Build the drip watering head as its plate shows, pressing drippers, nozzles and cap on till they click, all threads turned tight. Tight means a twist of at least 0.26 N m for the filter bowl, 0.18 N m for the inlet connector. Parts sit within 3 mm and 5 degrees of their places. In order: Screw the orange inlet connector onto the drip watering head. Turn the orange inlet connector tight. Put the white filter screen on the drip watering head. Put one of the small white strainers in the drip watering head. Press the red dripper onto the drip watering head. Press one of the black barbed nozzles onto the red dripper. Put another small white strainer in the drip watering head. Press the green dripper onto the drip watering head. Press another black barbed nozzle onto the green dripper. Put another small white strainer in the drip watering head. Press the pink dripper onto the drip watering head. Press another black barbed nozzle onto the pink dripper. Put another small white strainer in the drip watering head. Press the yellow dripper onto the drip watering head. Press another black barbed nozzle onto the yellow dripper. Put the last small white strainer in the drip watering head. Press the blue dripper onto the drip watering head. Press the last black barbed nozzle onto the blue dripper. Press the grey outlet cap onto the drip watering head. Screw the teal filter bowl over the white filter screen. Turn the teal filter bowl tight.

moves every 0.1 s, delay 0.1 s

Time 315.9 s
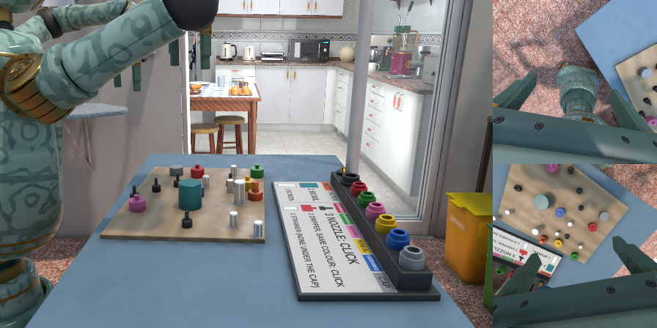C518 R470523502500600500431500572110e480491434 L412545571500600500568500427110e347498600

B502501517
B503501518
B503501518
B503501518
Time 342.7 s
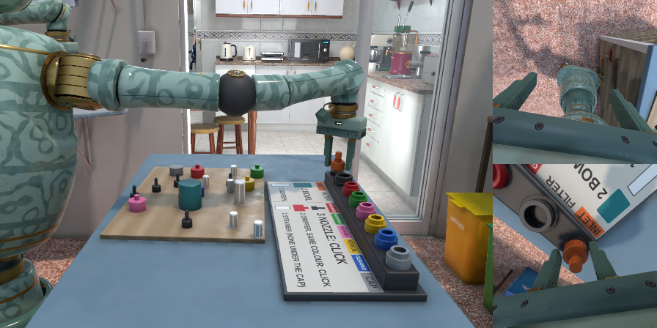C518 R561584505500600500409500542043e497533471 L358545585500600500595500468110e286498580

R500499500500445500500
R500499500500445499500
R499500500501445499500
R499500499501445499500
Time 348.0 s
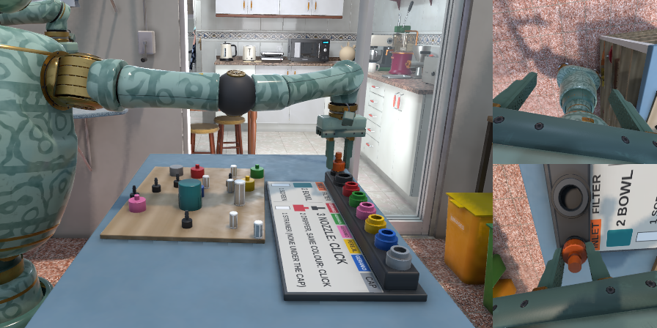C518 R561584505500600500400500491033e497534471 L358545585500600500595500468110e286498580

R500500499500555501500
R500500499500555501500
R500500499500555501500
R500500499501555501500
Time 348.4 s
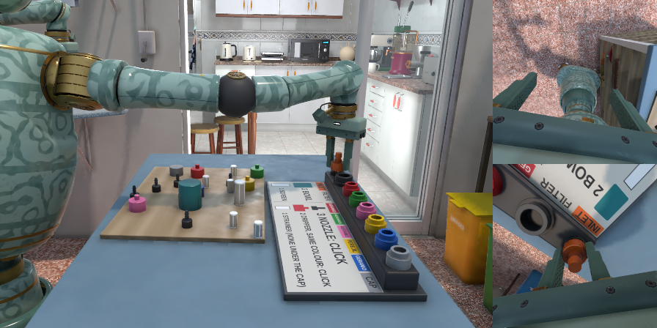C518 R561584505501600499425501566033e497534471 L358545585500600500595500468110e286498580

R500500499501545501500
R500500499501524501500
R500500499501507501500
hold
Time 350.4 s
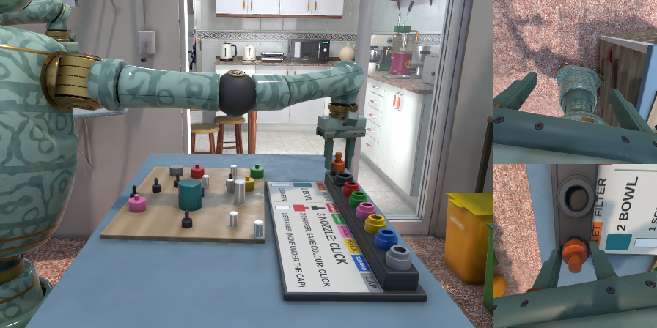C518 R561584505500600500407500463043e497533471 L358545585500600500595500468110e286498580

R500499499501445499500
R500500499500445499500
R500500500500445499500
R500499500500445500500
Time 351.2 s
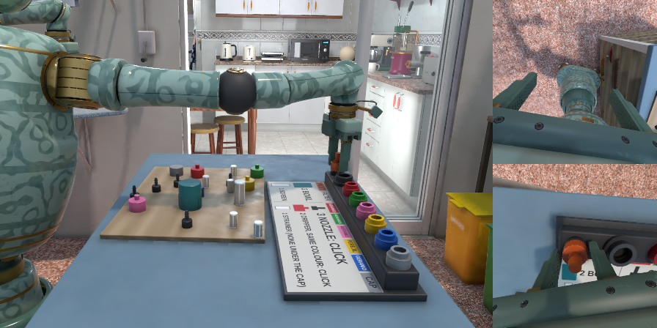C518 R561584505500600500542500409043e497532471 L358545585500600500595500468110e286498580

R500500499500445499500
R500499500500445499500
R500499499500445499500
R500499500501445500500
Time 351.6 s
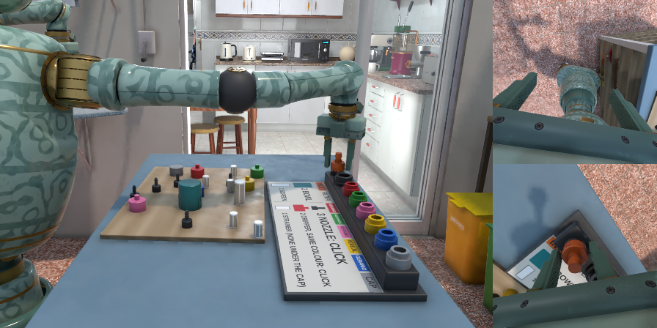C518 R561584505500600500595500468043e497532471 L358545585500600500595500468110e286498580

R500500499500445500500
R499499500500445499500
R499499500500445499500
R500499499501445500500
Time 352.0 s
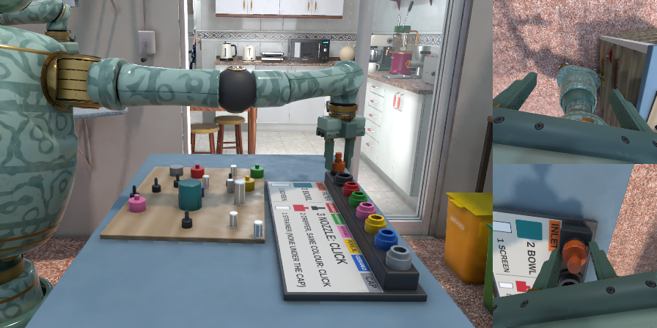C518 R561584505500600500588500547043e497531471 L358545585500600500595500468110e286498580

R500500499500445500500
R500500500500455499500
R499499500500476500500
R499499499500493500500
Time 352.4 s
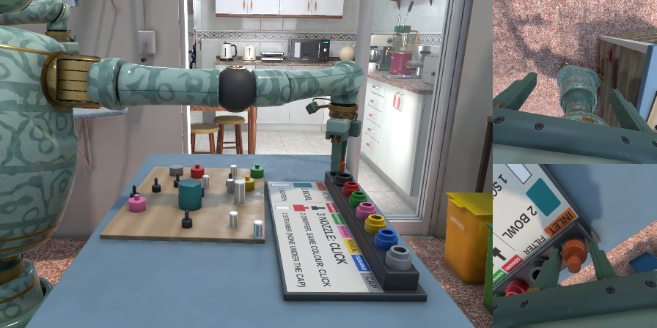C518 R561585505500600500538500593043e497531471 L358545585500600500595500468110e286498580

hold
R500500500500500500484
hold
hold
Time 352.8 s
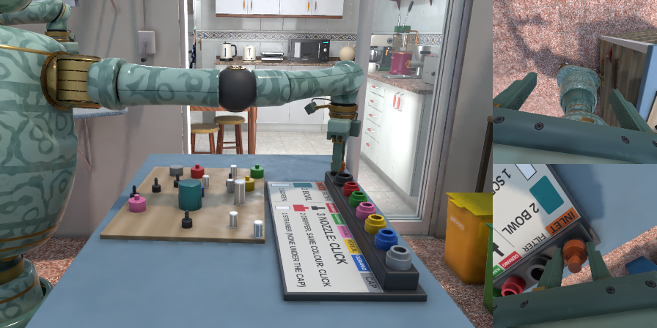C518 R561585505500600500536500593034e497531471 L358545585500600500595500468110e286498580

hold
R500499500500511500492
R500499500500532500500
R500500500500548501500
R500500500500554501500
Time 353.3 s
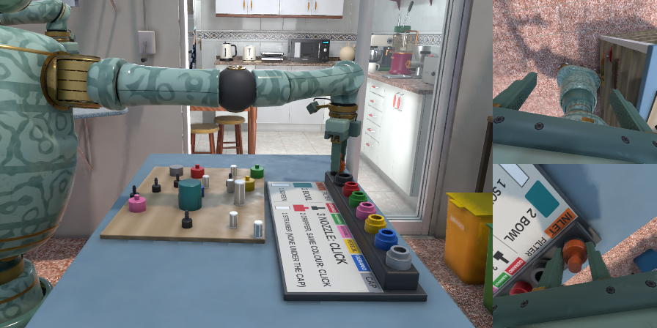C518 R561585505500600500554500584033e497531471 L358545585500600500595500468110e286498580

R500500500500556501500
R500500500500556501500
R500500500500556501500
R500500500500556501500
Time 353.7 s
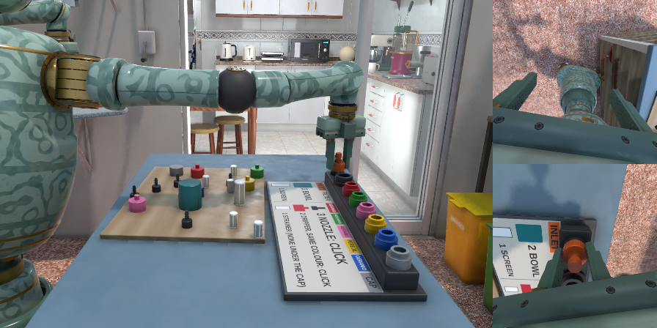C518 R561585505501600500598499520033e497532471 L358545585500600500595500468110e286498580

R500500500500556502500
R500500500500556502500
R500500500501556502500
R500500500501556501500
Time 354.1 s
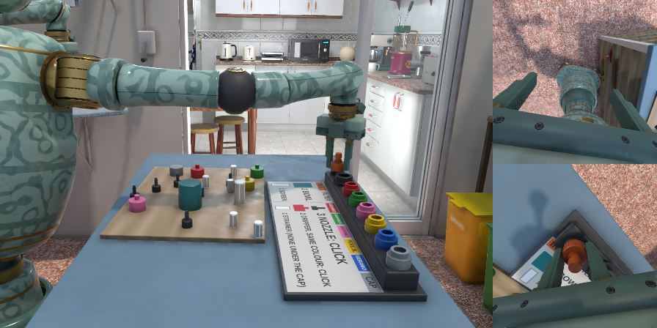C518 R561585505501600499582499443033e497532471 L358545585500600500595500468110e286498580

R500500500501556501500
R500499500501557501500
R500499500501556501500
R500499500501556501500
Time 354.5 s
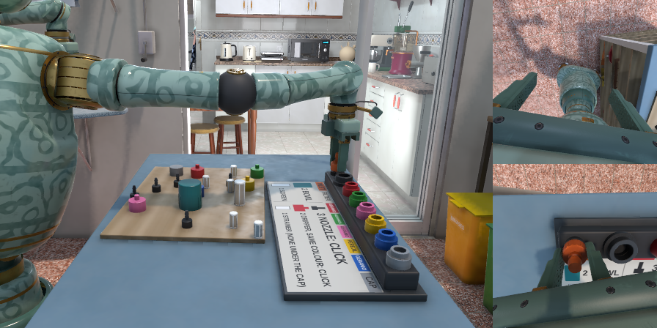C518 R561585505501600499514499401033e497533471 L358545585500600500595500468110e286498580

R500499500501556501500
R500499500501556501500
R500499500501556501500
R500499500501556500500
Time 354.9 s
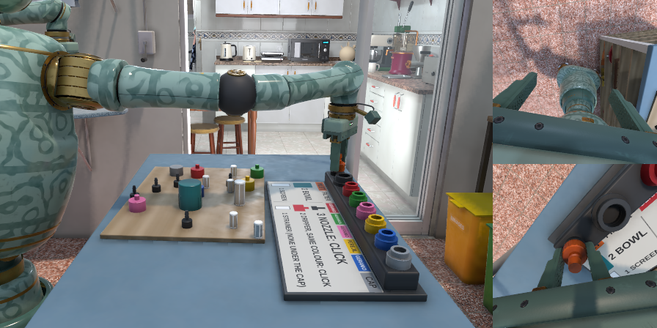C518 R561585505500600499438499422033e497533472 L358545585500600500595500468110e286498580

R500499500501556500500
R500499500501556501500
R500499500500555501500
R500499500500555500500
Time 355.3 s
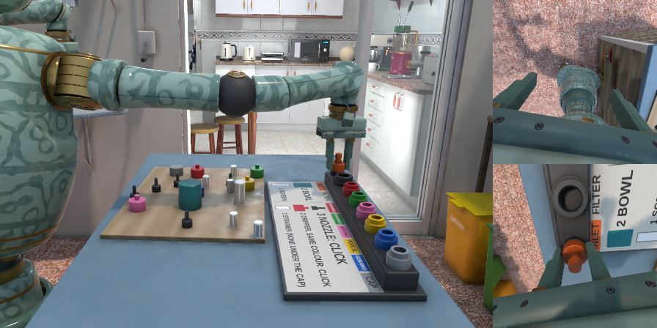C518 R561585505500600499400500492033e497534472 L358545585500600500595500468110e286498580

R500499500500555501500
R500499500500555501500
R500499500500555501500
R500500500500555501500e499498500
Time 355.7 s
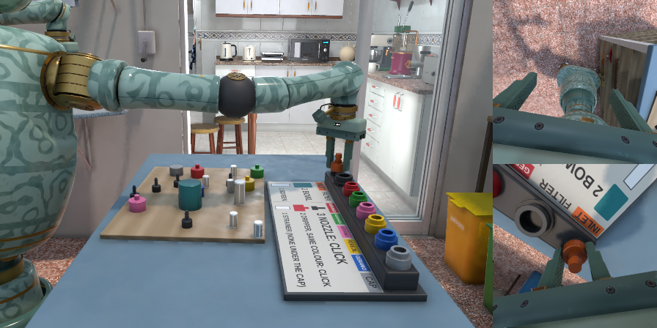C518 R561585505500600499425501567033e497535472 L358545585500600500595500468110e286498580

R500499500501545501500
R500499500501524501500
hold
R500499500501501500500
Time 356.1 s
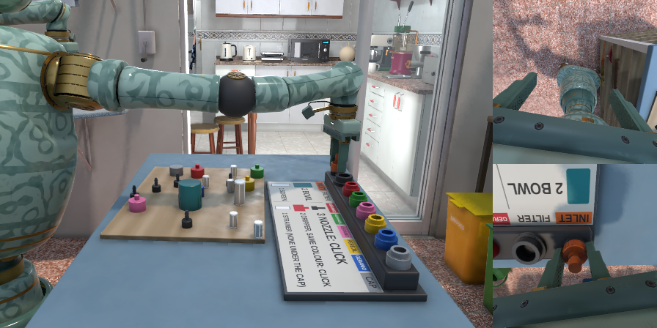C518 R561585505500600499477501597033e497534472 L358545585500600500595500468110e286498580

hold
hold
hold
R500499500501499500510
hold
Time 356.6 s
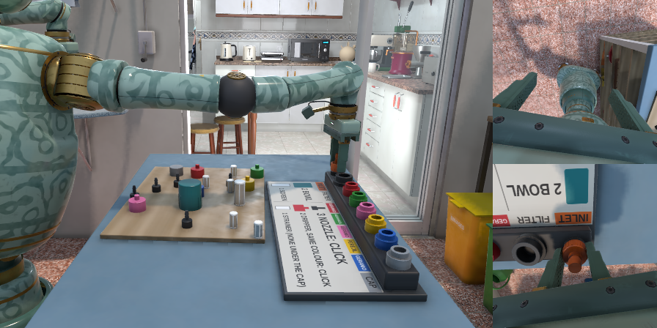C518 R561585505500600499478501598033e497534472 L358545585500600500595500468110e286498580

hold
hold
R499500499500490500500
R499500500500469500500
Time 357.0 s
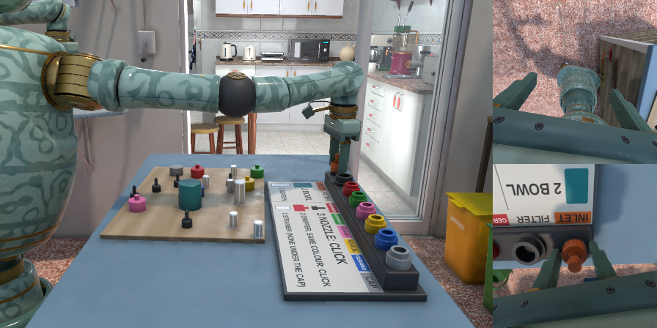C518 R561585505500600500478500597043e497534471 L358545585500600500595500468110e286498580

R500499500500452500500
R500499500500445500500
R499500500500444499500
R499500500501445499500
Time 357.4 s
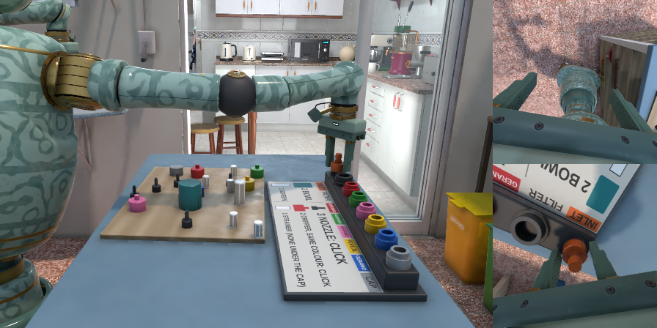C518 R561585505500600500427500568043e497534472 L358545585500600500595500468110e286498580

R500499499501445499500
R500499499500445499500
R500499499500445499500
R500499500500444500500
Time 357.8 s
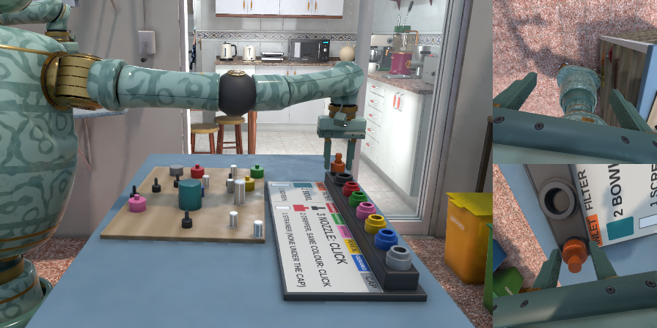C518 R561585505500600500400500493043e497533471 L358545585500600500595500468110e286498580

R500500500500444500500
R499500500500445499500
R499499500500445499500
R500499499501445499500
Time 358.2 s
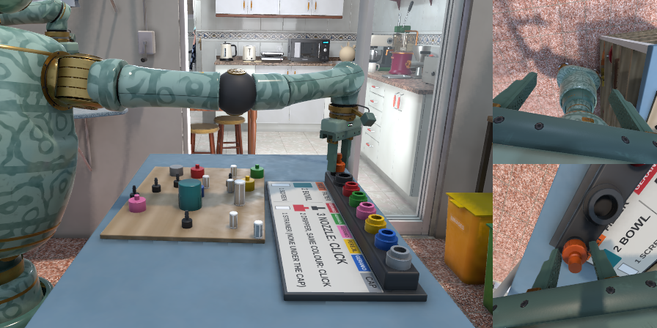C518 R561585505500600500436500423043e497533471 L358545585500600500595500468110e286498580

R500499500501445500500
R500499499500445499500
R500500499500444499500
R500500499500444499500
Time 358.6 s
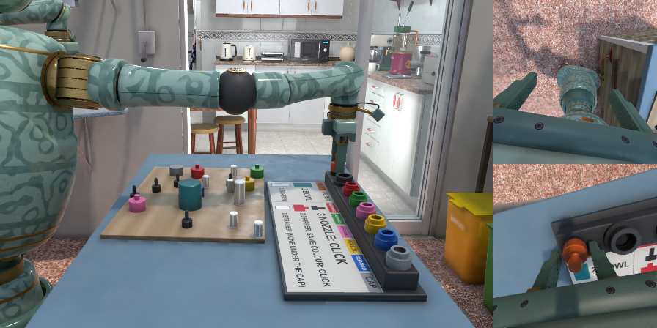C518 R561585505500600500512500401043e497532471 L358545585500600500595500468110e286498580

R500499500501445500500
R500499500501445500500
R499499500500445499500
R499499500500444499500
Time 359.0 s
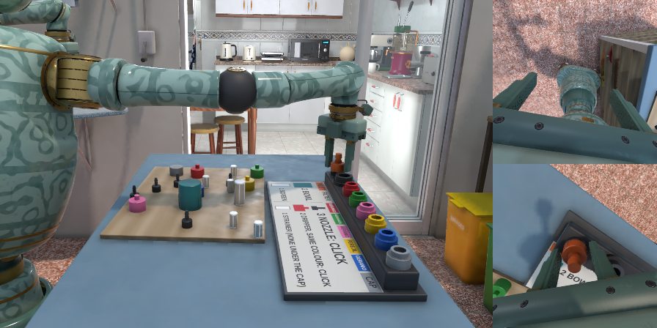C518 R561585505500600500581500441043e497532471 L358545585500600500595500468110e286498580

R500499499500445499500
R500500500501445500500
R500500499500445500500
R500499500500444499500
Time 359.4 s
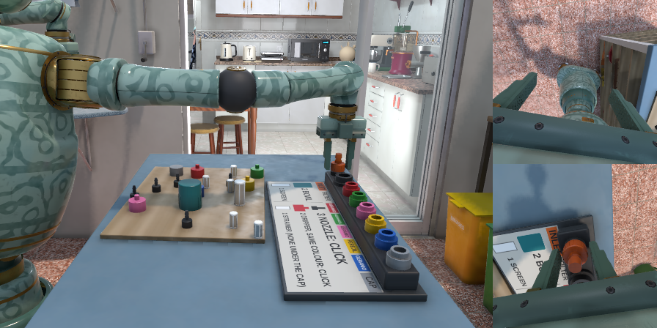C518 R561585505500600500598500518043e497531471 L358545585500600500595500468110e286498580

R500499500501444499500
R499500499501445500500
R499500499500455500500
R500499499500476500500
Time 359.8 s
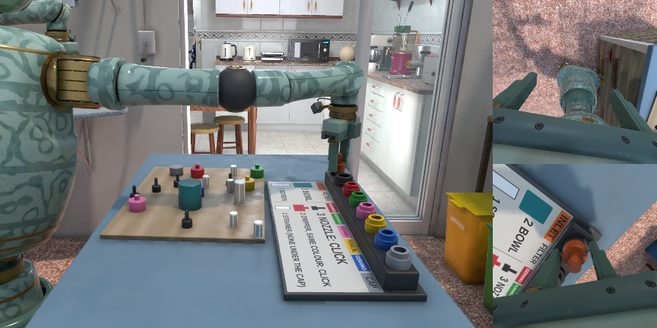C518 R561585505500600500554500584043e497531471 L358545585500600500595500468110e286498580

hold
hold
R499500500500500500483
hold
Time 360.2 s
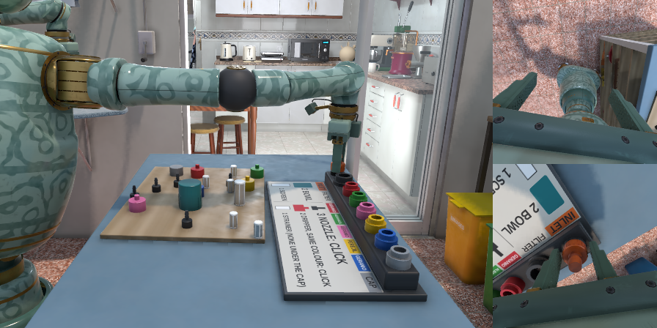C518 R561585505500600500535500594043e497531471 L358545585500600500595500468110e286498580

hold
hold
R500499500500511500500
R500499500500532500500
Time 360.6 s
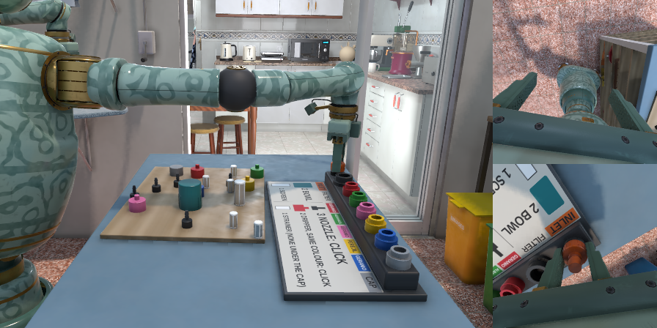C518 R561585505500600500535500594033e497531471 L358545585500600500595500468110e286498580

R500499500499548500500
R500499499499555500500
R500499499499555501500
R499499499500555501500
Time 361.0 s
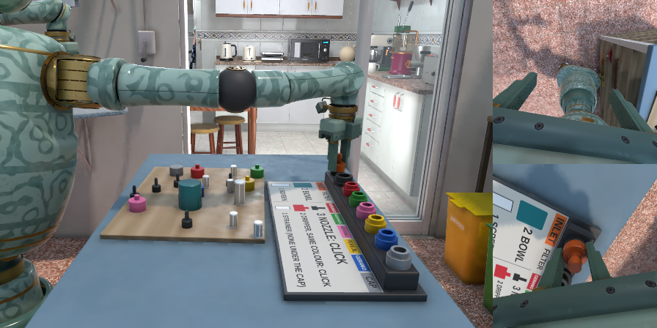C518 R561585505500600500582500557033e497531471 L358545585500600500595500468110e286498580

R499499500500555501500
R499499500500556502500
R499499500500556502500
R499499500500556502500
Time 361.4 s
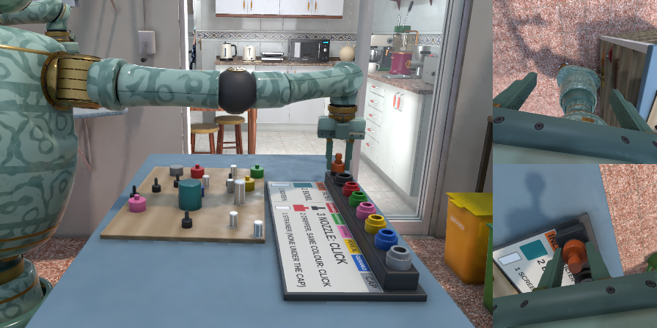C518 R561585505501600500598499480033e497532470 L358545585500600500595500468110e286498580

R499499500500555502500
R499499500501555502500
R499499500501555501500
R499499500501555501504
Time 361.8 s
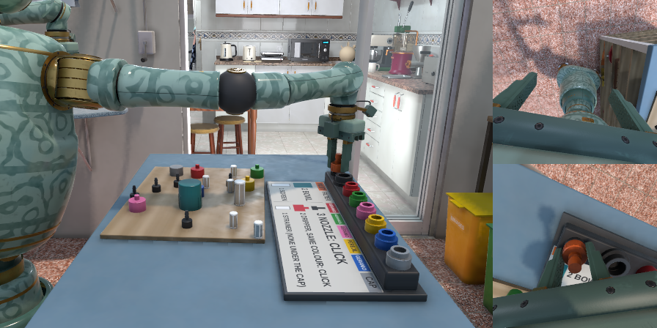C518 R561585505501600499552499415033e497532471 L358545585500600500595500468110e286498580

R499499500501556501500
R499499500501556501500
R499499500501555501500
R499499500501555501500
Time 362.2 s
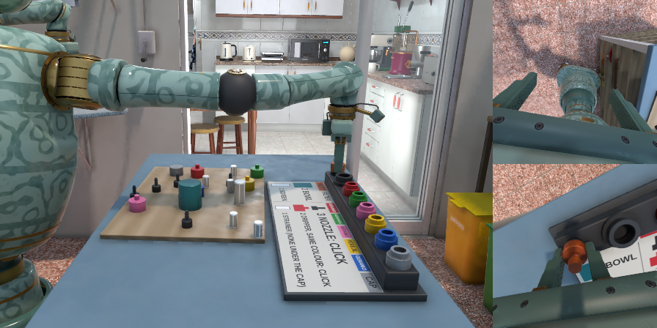C518 R561585505501600499474499404033e497533471 L358545585500600500595500468110e286498580

R499499500501555501500
R499499500501556501500
R499499500501556501500
R499499500501555501500
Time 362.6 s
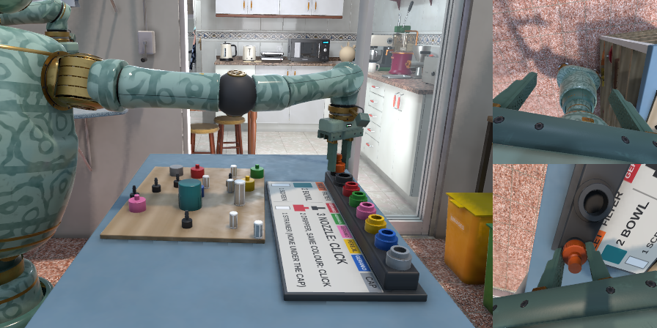C518 R561585505500600499412500453033e497533471 L358545585500600500595500468110e286498580

R499499500501555501500
R499499500501556501500
R499499500501556501500
R499499500501555501500
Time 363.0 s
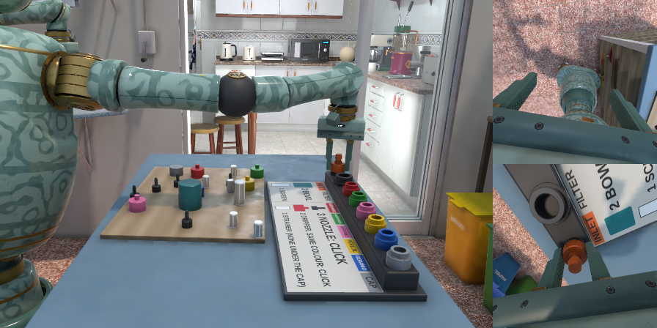C518 R561585505500600499405501532033e497534471 L358545585500600500595500468110e286498580

R499499500501555501500
R500499500501556501500
R500499500501545501500
R500499500501523501500
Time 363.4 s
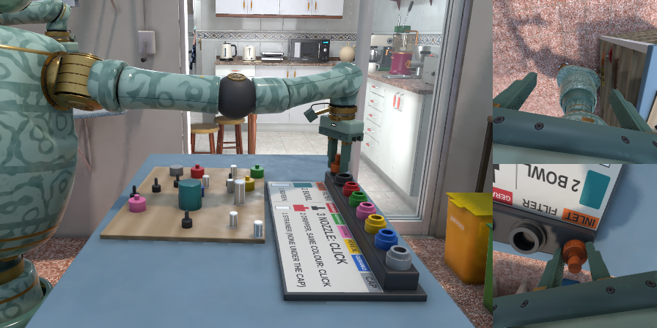C518 R561585505501600499458501591033e497535471 L358545585500600500595500468110e286498580

R500499500501507501500
hold
hold
R500500500500500500500
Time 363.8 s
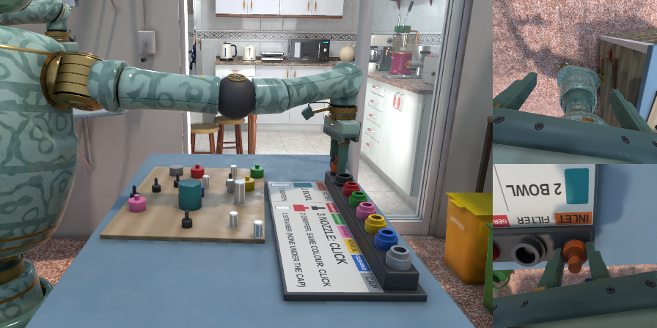C518 R561585505500600499479501598033e497535472 L358545585500600500595500468110e286498580

hold
hold
hold
R500500500500500500500
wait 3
R500500500500500500510
hold
hold
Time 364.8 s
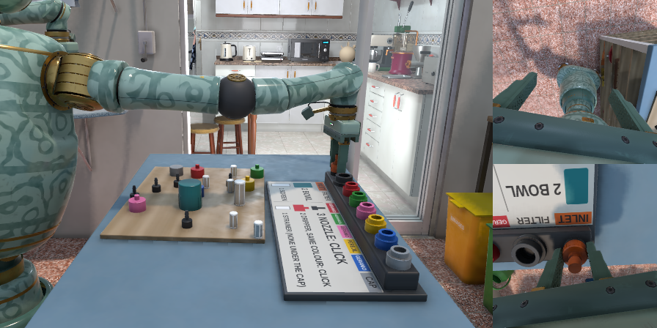C518 R561586505500600499479501598043e497535472 L358545585500600500595500468110e286498580

hold
R500499499501495500500
R500499500501476500500
R500499500501456500500
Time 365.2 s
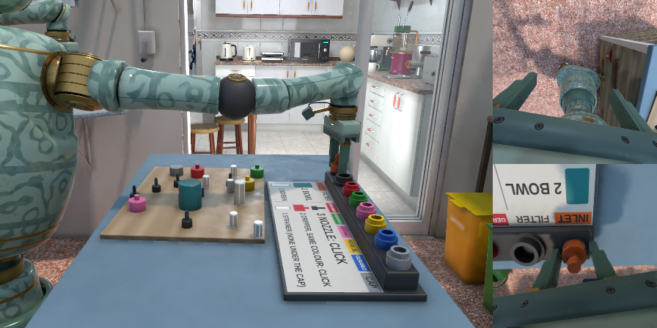C518 R561586505500600500473500596043e497535472 L358545585500600500595500468110e286498580

R500499500501447499500
R500499499500445499500
R499499499500444499500
R499499500500445500500
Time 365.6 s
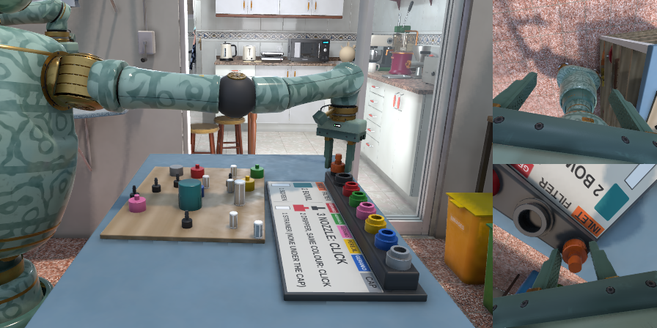C518 R561585505500600500413500550043e497534472 L358545585500600500595500468110e286498580

R500499499500445500500
R500499500500445499500
R500499500501444499500
R500500499501444499500
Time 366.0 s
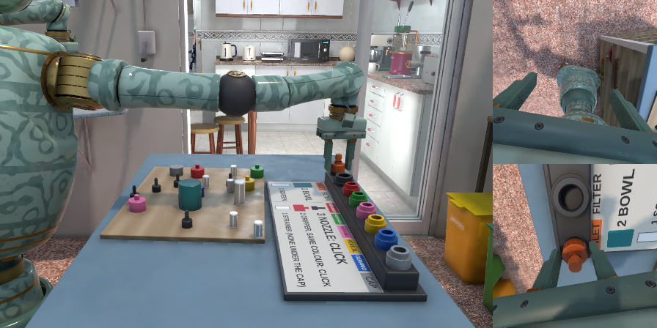C518 R561585505500600500404500471043e497534472 L358545585500600500595500468110e286498580

R500500499500445499500
R499499500500445499500
R499499500500445499500
R500499500500445499500
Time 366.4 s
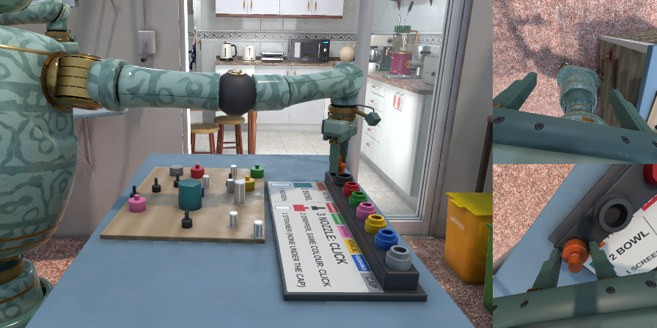C518 R561585505500600500455500411043e497533471 L358545585500600500595500468110e286498580

R500499500500444500500
R500499500500444500500
R500500499501445499500
R500500499501445499500
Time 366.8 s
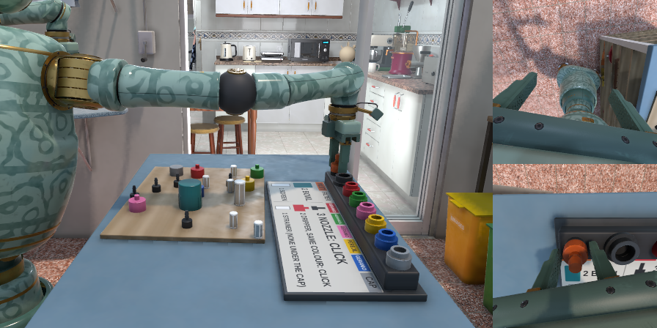C518 R561585505500600500534500406043e497533472 L358545585500600500595500468110e286498580

R499500499500445499500
R499499500500445500500
R500499500500445500500
R500499500501444499500
